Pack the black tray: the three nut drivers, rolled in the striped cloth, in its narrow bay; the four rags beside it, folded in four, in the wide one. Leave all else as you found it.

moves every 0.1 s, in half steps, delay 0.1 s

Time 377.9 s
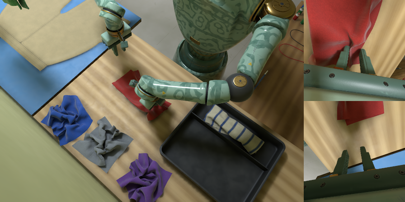C566 R471710403500600500424500435029e443652470 L514728354516597519566475571028e576662335

L501482502488496510500
L501478502491496508500
L501478502492496506500
L501478502494496505500
L500480500495496504500
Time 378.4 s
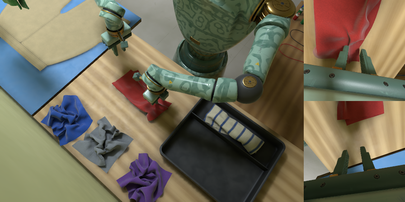C566 R471710403500600500424500435029e443652470 L514723355507599509565488575028e580657333

L500484500496498501500e500480500
L500490500496500501500
L500494500498500501500
hold
hold
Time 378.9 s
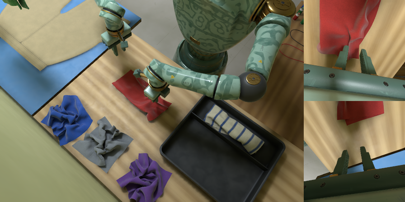C566 R471710403500600500424500435029e443652469 L514720355505600506564492576028e580655333

hold
L497498503500492500503
L491498505498482501505
L486500509497474500500
L484500509497468500500
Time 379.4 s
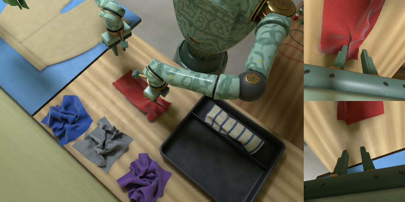C566 R471710403500600500424500435029e443652469 L512720355505600506557492582033e579654333

L482498507496464501500
L482498507496464501503
L484498509497466500500
L482500510498466501500
L482500507497464503500
